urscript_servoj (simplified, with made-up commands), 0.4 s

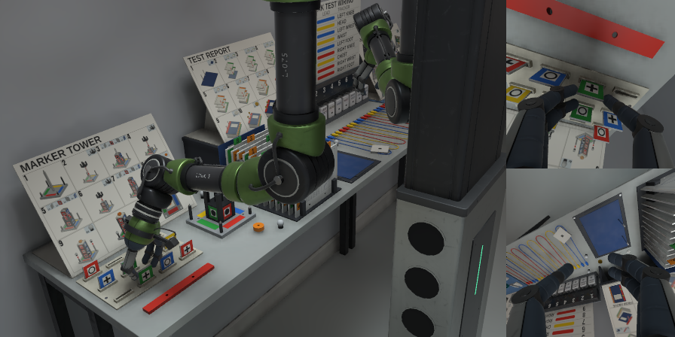R joints 45 -11 128 -29 -84 -114, 329 -517 263, 29 -11 -95, 34 94 0, 50, tips 0 -34 145, 12 33 146, -12 33 146. L joints 4 -7 88 -39 -75 -69, 453 309 39, 27 -2 -96, -19 98 -8, 35, tips 0 26 146, 12 -27 147, -12 -24 146. Torso joints 845. Base. Camera -380 841 715, 60 -68 -43, -77 -64 -6
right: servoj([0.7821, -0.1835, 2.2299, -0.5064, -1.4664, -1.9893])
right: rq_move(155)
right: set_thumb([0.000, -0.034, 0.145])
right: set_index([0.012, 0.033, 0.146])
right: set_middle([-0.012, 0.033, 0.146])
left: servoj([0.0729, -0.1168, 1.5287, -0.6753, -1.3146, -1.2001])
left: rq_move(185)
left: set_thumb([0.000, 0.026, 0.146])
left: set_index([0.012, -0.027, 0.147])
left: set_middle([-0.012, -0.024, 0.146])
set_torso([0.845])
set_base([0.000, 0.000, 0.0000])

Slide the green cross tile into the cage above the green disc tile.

left: servoj([0.0746, -0.1306, 1.6008, -0.6663, -1.3541, -1.2456])
left: rq_move(223)
left: set_thumb([0.000, 0.018, 0.143])
left: set_index([0.012, -0.017, 0.144])
left: set_middle([-0.012, -0.019, 0.145])
